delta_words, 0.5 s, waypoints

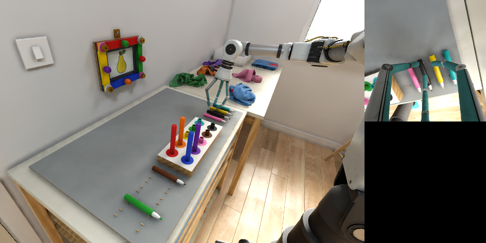R 215 472 891, -12 99 -6, 98 13 16, 39, tips 0 -26 200, 23 13 199, -23 13 200. Base. Camera 529, 5 56 83, 100 -9 0

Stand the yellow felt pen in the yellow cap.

R right 14 down 12 away 16 tipaway 3 cw 9 tipright 7i501500500m500500500 B500500500
